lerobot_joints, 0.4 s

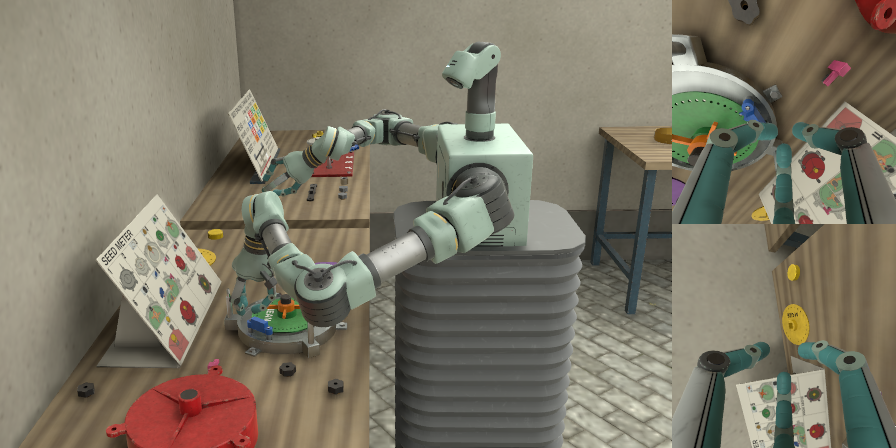R joints 80 66 -79 130 65 -100 -39, 556 -354 235, 79 -21 -58, -35 61 -71, 38, tips 0 -27 147, 23 14 146, -23 13 146. L joints 68 31 -63 103 107 -125 -12, 545 145 115, 22 -3 -97, 45 89 8, 20, tips 0 19 144, 15 -8 143, -15 -9 143. Torso joints 375. Base. Camera 255 1487 844, 6 -93 -37, -100 -5 -3
{"right_j1.pos": 80.1, "right_j2.pos": 65.9, "right_j3.pos": -79.0, "right_j4.pos": 129.9, "right_j5.pos": 64.8, "right_j6.pos": -99.9, "right_j7.pos": -39.1, "right_grip.pos": 27, "right_thumb_x.pos": 0.0, "right_thumb_y.pos": -27.2, "right_thumb_z.pos": 146.8, "right_index_x.pos": 23.0, "right_index_y.pos": 13.8, "right_index_z.pos": 146.3, "right_middle_x.pos": -22.9, "right_middle_y.pos": 13.4, "right_middle_z.pos": 146.5, "left_j1.pos": 68.0, "left_j2.pos": 31.1, "left_j3.pos": -63.3, "left_j4.pos": 102.8, "left_j5.pos": 107.0, "left_j6.pos": -125.3, "left_j7.pos": -11.6, "left_grip.pos": 14, "left_thumb_x.pos": 0.0, "left_thumb_y.pos": 19.5, "left_thumb_z.pos": 143.5, "left_index_x.pos": 14.7, "left_index_y.pos": -8.4, "left_index_z.pos": 142.8, "left_middle_x.pos": -14.9, "left_middle_y.pos": -8.5, "left_middle_z.pos": 142.7, "t1.pos": 375.0, "forward.pos": 0.0, "left.pos": 0.0, "turn_left.pos": 0.0}

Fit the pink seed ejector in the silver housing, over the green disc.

{"right_j1.pos": 80.0, "right_j2.pos": 65.8, "right_j3.pos": -79.0, "right_j4.pos": 129.7, "right_j5.pos": 64.7, "right_j6.pos": -99.8, "right_j7.pos": -39.1, "right_grip.pos": 26, "right_thumb_x.pos": 0.0, "right_thumb_y.pos": -26.8, "right_thumb_z.pos": 146.0, "right_index_x.pos": 23.0, "right_index_y.pos": 14.0, "right_index_z.pos": 146.2, "right_middle_x.pos": -22.9, "right_middle_y.pos": 13.3, "right_middle_z.pos": 146.3, "left_j1.pos": 63.2, "left_j2.pos": 35.2, "left_j3.pos": -56.8, "left_j4.pos": 99.3, "left_j5.pos": 97.1, "left_j6.pos": -120.7, "left_j7.pos": -13.6, "left_grip.pos": 24, "left_thumb_x.pos": 0.0, "left_thumb_y.pos": 25.5, "left_thumb_z.pos": 146.5, "left_index_x.pos": 21.7, "left_index_y.pos": -12.4, "left_index_z.pos": 146.8, "left_middle_x.pos": -21.9, "left_middle_y.pos": -12.5, "left_middle_z.pos": 146.7, "t1.pos": 375.3, "forward.pos": 0.0, "left.pos": -0.1, "turn_left.pos": 0.0}
